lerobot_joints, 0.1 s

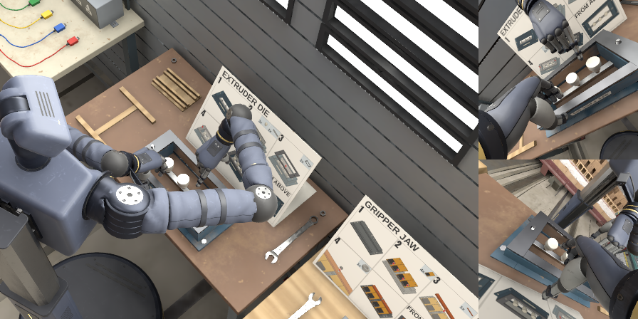R joints 69 52 -84 91 107 -96 -122, 431 -267 958, 3 2 -100, -94 34 -2, 71, tips 15 -12 123, 15 105 124, 6 44 74, -10 40 68, -21 39 60. L joints 37 1 -83 118 1 -106 67, 329 -118 959, 3 2 -100, -94 34 -2, 33, tips 15 -23 124, 21 -71 125, 4 -71 125, -12 -70 122, -28 -73 110. Torso joints 799. Base. Camera -397 -683 2677, 46 19 -87, 47 -88 6
{"right_j1.pos": 68.6, "right_j2.pos": 51.8, "right_j3.pos": -84.3, "right_j4.pos": 91.3, "right_j5.pos": 107.5, "right_j6.pos": -96.4, "right_j7.pos": -121.9, "right_grip.pos": 74, "right_thumb_x.pos": 15.0, "right_thumb_y.pos": -12.0, "right_thumb_z.pos": 122.9, "right_index_x.pos": 15.1, "right_index_y.pos": 105.4, "right_index_z.pos": 123.8, "right_middle_x.pos": 5.9, "right_middle_y.pos": 43.5, "right_middle_z.pos": 74.4, "right_ring_x.pos": -9.6, "right_ring_y.pos": 39.9, "right_ring_z.pos": 67.5, "right_little_x.pos": -21.2, "right_little_y.pos": 39.2, "right_little_z.pos": 60.2, "left_j1.pos": 36.5, "left_j2.pos": 0.9, "left_j3.pos": -83.4, "left_j4.pos": 117.9, "left_j5.pos": 0.6, "left_j6.pos": -106.1, "left_j7.pos": 66.6, "left_grip.pos": 34, "left_thumb_x.pos": 15.1, "left_thumb_y.pos": -22.8, "left_thumb_z.pos": 124.4, "left_index_x.pos": 20.9, "left_index_y.pos": -70.5, "left_index_z.pos": 125.0, "left_middle_x.pos": 3.8, "left_middle_y.pos": -70.8, "left_middle_z.pos": 125.0, "left_ring_x.pos": -12.1, "left_ring_y.pos": -70.5, "left_ring_z.pos": 121.7, "left_little_x.pos": -27.7, "left_little_y.pos": -72.9, "left_little_z.pos": 109.5, "t1.pos": 798.9, "forward.pos": 0.0, "left.pos": 0.0, "turn_left.pos": 0.0}

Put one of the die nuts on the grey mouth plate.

{"right_j1.pos": 68.3, "right_j2.pos": 53.6, "right_j3.pos": -83.9, "right_j4.pos": 92.4, "right_j5.pos": 108.1, "right_j6.pos": -95.9, "right_j7.pos": -120.9, "right_grip.pos": 65, "right_thumb_x.pos": 15.0, "right_thumb_y.pos": 1.0, "right_thumb_z.pos": 124.9, "right_index_x.pos": 15.1, "right_index_y.pos": 97.5, "right_index_z.pos": 125.8, "right_middle_x.pos": 5.9, "right_middle_y.pos": 43.5, "right_middle_z.pos": 73.9, "right_ring_x.pos": -9.5, "right_ring_y.pos": 40.6, "right_ring_z.pos": 66.3, "right_little_x.pos": -21.1, "right_little_y.pos": 39.0, "right_little_z.pos": 59.3, "left_j1.pos": 36.7, "left_j2.pos": 1.1, "left_j3.pos": -83.6, "left_j4.pos": 118.4, "left_j5.pos": -0.2, "left_j6.pos": -107.6, "left_j7.pos": 66.8, "left_grip.pos": 34, "left_thumb_x.pos": 15.3, "left_thumb_y.pos": -22.2, "left_thumb_z.pos": 124.4, "left_index_x.pos": 21.0, "left_index_y.pos": -70.6, "left_index_z.pos": 125.0, "left_middle_x.pos": 3.7, "left_middle_y.pos": -70.8, "left_middle_z.pos": 124.9, "left_ring_x.pos": -12.0, "left_ring_y.pos": -71.0, "left_ring_z.pos": 121.7, "left_little_x.pos": -27.6, "left_little_y.pos": -73.1, "left_little_z.pos": 109.5, "t1.pos": 798.9, "forward.pos": -0.1, "left.pos": 0.0, "turn_left.pos": 0.0}
